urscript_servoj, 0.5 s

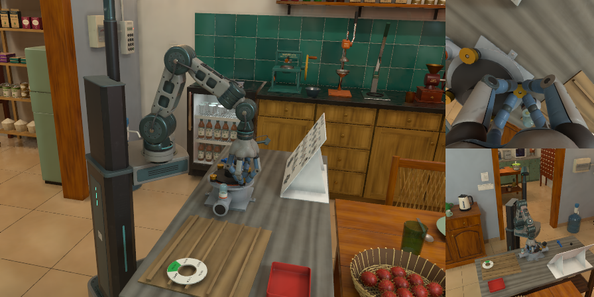R joints 117 -69 12 119 0 49 98, 206 -391 118, 0 0 -100, -83 -56 0, 21, tips 0 -19 156, 20 0 156, 0 20 156, -20 0 156. Torso joints 580. Base. Camera -637 -1403 705, 56 76 -34, 81 -58 3
servoj([2.0416, -1.2044, 0.2094, 2.0783, -0.0066, 0.8546, 1.7124])
rq_move(222)
set_thumb([0.000, -0.019, 0.156])
set_index([0.020, 0.000, 0.156])
set_middle([0.000, 0.020, 0.156])
set_ring([-0.020, 0.000, 0.156])
set_torso([0.580])
set_base([0.000, 0.000, 0.0000])

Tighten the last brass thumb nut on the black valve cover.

servoj([1.9724, -1.1263, 0.1750, 2.1226, 0.0001, 0.8387, 2.8419])
rq_move(246)
set_thumb([0.000, -0.012, 0.153])
set_index([0.008, -0.002, 0.150])
set_middle([0.000, 0.010, 0.151])
set_ring([-0.008, -0.002, 0.150])
set_base([0.000, 0.000, -0.0001])
